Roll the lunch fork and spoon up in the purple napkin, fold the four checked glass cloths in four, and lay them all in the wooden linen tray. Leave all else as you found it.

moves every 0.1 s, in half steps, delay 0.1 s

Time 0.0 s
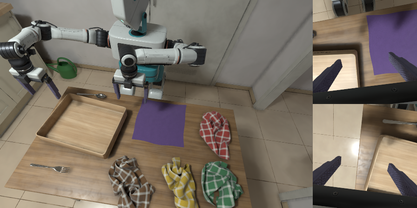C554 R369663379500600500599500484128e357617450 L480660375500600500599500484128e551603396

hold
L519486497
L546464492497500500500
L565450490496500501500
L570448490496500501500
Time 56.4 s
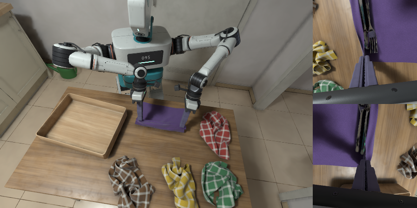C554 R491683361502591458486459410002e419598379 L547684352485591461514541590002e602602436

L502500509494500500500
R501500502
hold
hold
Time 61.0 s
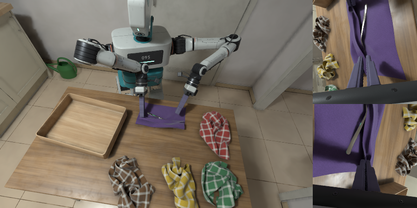C554 R493691369506578437488438423002e437595380 L540686374460573444511564576005e622626462

R499490496516496491500 L458500515513510510495
R499490496516496491500 L459500514513510510500
R499490496515496493500 L462500514511508509500
R500494497510498497500 L477500509507506505500
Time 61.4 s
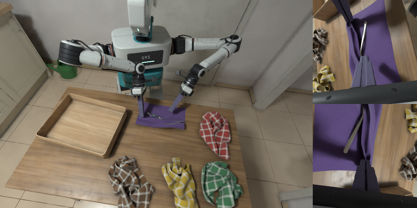C554 R493689368512584446487448416002e426596379 L532686377452574453512558580000e621624458

Re491496505
Le498494501
hold
hold
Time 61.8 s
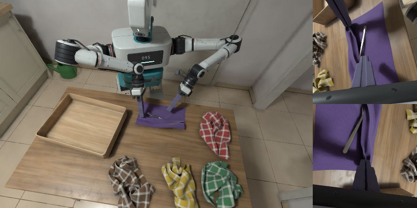C554 R493688368513585449487450414002e422596380 L530685378450574456513557581000e620623456

R500496497505500496500 L488504502508500501500
R499494496508498494500 L478506505516500500500
R498496494509498492500 L473508505517500499500
R499496496508498494500 L475508505517502499500
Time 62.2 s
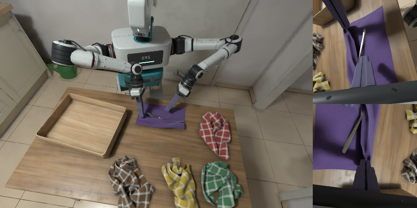C554 R493687367516587453486455412002e416598380 L526687378450578463513549586000e617620450

R499494496509498495500 L477506507517502501500
R499494496510498494500 L477506507517500501500
R500494494509498492500 L474506506517500499500
R499496496508498494500 L474506506517502499500
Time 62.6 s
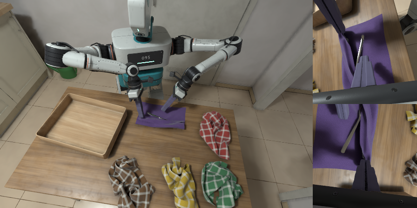C554 R493686366521589459485462409002e409601380 L521688380450583474514537592000e613618442

R499494496509498495500 L477508507518502500500
R499494496509498495500 L478512505518502500500
R500494494508498494500 L481514503517500499500
R500494497509498492500 L486518502516500497500
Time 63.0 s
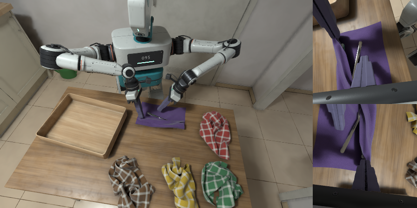C554 R493685365526590465485468406002e403603380 L516690381450586486515524596000e609618434

R500494497509498492500 L488524502517500499500e478500468
R499494496509498495500 L491526502516500500500e481504472
L496516501509500498500e487504482
R500500500502500499500
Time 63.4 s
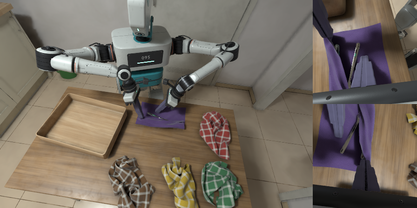C554 R492684364530591471485475404002e399606380 L514695381451587495515514598000e605618428

L500502500500500500500
hold
hold
L499502496
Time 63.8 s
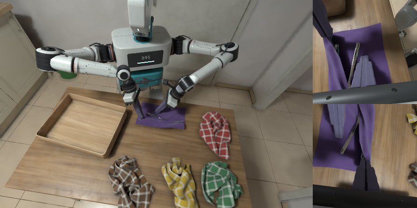C554 R492684364530591471485475404002e399606381 L514695381451587496515513598000e605618428

L499502490
L498502486
L498502486
L497502487
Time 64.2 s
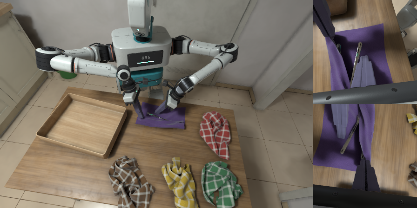C554 R492684364530591471485475404002e399606381 L514695379451587496515513598000e604619427

L498502486
L498502486
L500502487
L500502487
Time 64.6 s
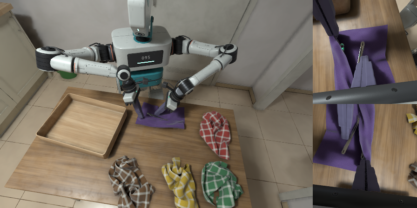C554 R492684364530591471485475404002e399606381 L513695376451587496515513598000e603619425

L498502488
L497502487
L498502486
L498504486
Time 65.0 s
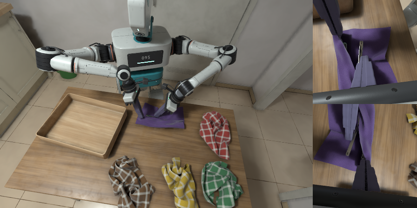C554 R492684364530591471485475404002e399606381 L513695373451587496515513598000e602620423

L498504486
L498504486
L500504487
L500504487
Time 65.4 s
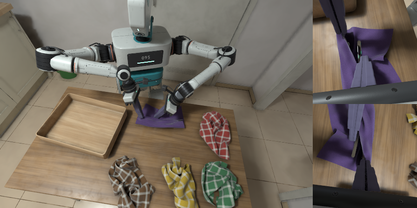C554 R492684364530591471485475404002e399606381 L512695370451587496515513598000e600621422

L498504488
L498504491
hold
hold
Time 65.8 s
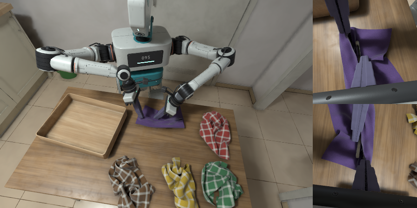C554 R492684364530591471485475404002e399606381 L512695369451587496515513598000e599621421

hold
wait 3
L501504502500500500510
L503504503502500499500
L502504506
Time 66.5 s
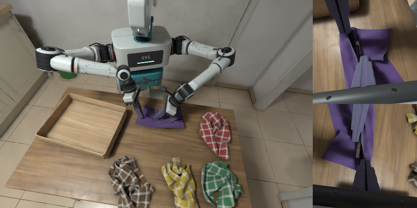C554 R492684364530591471485475404002e399606381 L512695369451587496515513598000e600621421

L502504506502500499515
L504504507
L504506507502500499505
L504504507502500499500
